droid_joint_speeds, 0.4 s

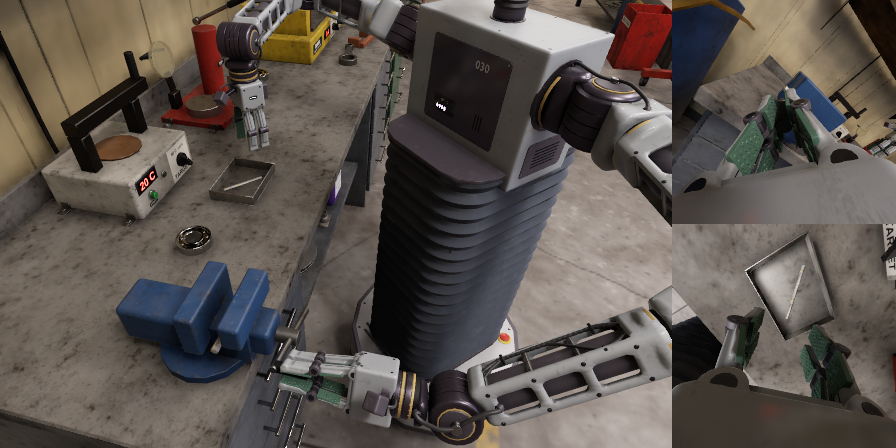R joints 122 72 -120 120 -81 86 -136, 473 -320 141, -1 0 -100, 3 -100 0, 60. L joints 90 69 -123 96 56 36 -96, 669 285 100, 71 -71 -1, -35 -36 87, 14. Torso joints 346. Camera 801 604 685, -40 -64 -66, -85 52 1

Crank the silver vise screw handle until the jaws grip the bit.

[0.00, 0.00, 0.00, 0.00, 0.00, 0.00, 0.00, 0.47, -0.06, 0.30, 0.25, 0.69, 0.36, -0.42, -0.54, 1.00, 0.000]
